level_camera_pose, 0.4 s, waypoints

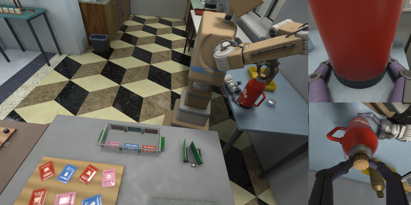R 709 524 798, 28 95 13, -34 -3 94, 26, tips 0 -19 144, 0 24 146. L 706 762 805, 35 18 -92, -93 0 -36, 100, tips 0 59 146, 0 -58 147. Base. Camera 1552, 4 71 71, 100 -6 0
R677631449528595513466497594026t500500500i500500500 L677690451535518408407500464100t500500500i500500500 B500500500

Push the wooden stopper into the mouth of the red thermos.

R677630449527595513466497594035t500493500i500505500 L677690451535518408407500464085t500459497i500561486
